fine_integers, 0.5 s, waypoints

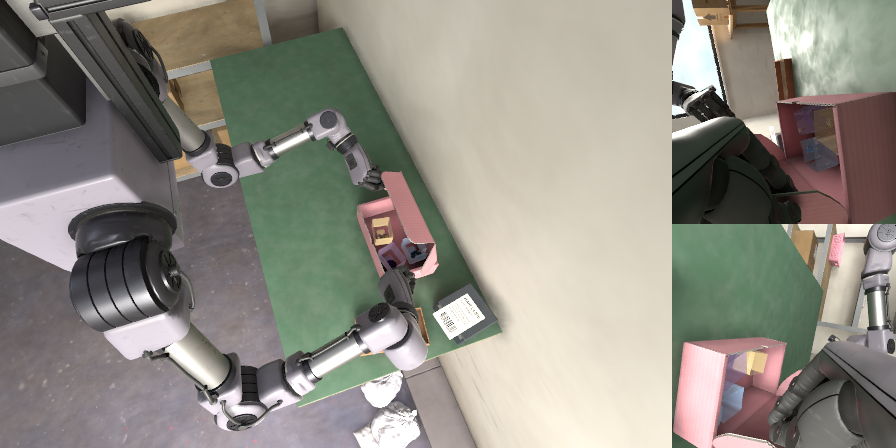R 490 -225 199, 77 31 -56, -44 89 -12, 0, tips 14 43 124, 21 53 126, 5 50 125, -12 41 60, -27 39 55. L 534 81 161, 78 -31 -55, 41 91 7, 0, tips 15 -38 124, 21 -50 126, 5 -51 125, -12 -43 55, -28 -40 51. Base. Camera 264 -438 1057, 10 43 -90, 95 -30 -3
48968,-22510,19896,-5667,20958,1324,0,1443,4275,12373,2089,5278,12607,500,5049,12475,-1152,4112,6006,-2739,3885,5485,53444,8094,16060,4957,20962,-1750,0,1508,-3794,12402,2066,-5024,12557,500,-5128,12520,-1176,-4261,5535,-2781,-4045,5066,0,0,0

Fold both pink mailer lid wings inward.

48431,-19200,19896,-5673,20953,1322,0,1503,4639,12233,2095,5040,12442,500,4951,12463,-1178,4094,5979,-2769,3894,5438,52907,11405,16060,4946,20950,-1750,0,1756,-5592,11705,1969,-3897,12097,500,-4283,12018,-1165,-4266,5527,-2750,-4012,5087,642,-3045,-22
